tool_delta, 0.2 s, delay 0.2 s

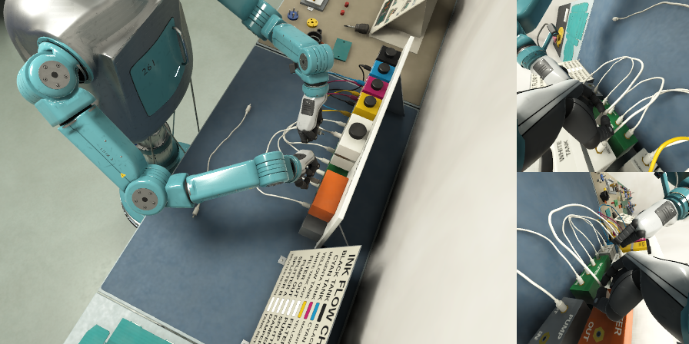R 195 944 433, 46 86 -22, 43 0 90, 0, tips 17 37 105, 20 54 107, 6 43 71. L 216 931 572, 46 89 -1, 42 -21 88, 2, tips 18 -35 106, 20 -57 107, 6 -46 62. Base. Camera 1088, 5 90 43, 100 -6 0

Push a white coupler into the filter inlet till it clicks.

R491499500500500500500t502512494i502488494m500500495 L500500500500500500498t501493497i501508495m500500499 B500500500
